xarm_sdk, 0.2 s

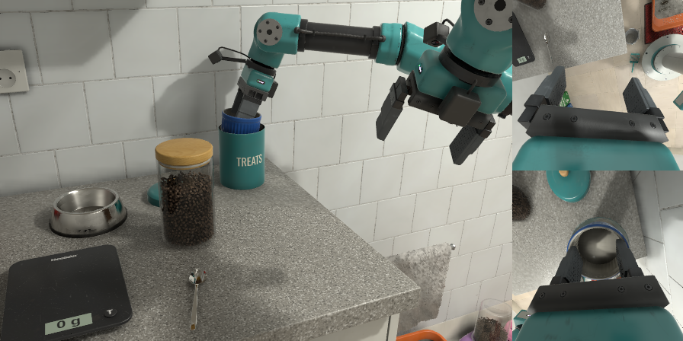R 887 -302 1077, 36 14 -92, 34 -94 -1, 56. L 569 112 1176, 32 -29 -90, -95 -11 -30, 94. Camera 680 726 1374, 16 -91 -38, -99 -17 0
right.set_servo_cartesian([887.1, -301.7, 1076.9, -179.6, -22.7, 19.6])
right.set_gripper_position(503)
left.set_servo_cartesian([568.8, 111.9, 1176.4, -161.4, -18.1, -89.1])
left.set_gripper_position(850)

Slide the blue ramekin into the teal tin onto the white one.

right.set_servo_cartesian([888.8, -302.0, 1055.0, -179.4, -21.2, 19.6])
right.set_gripper_position(595)
left.set_servo_cartesian([568.7, 111.7, 1176.6, -161.4, -18.1, -89.1])
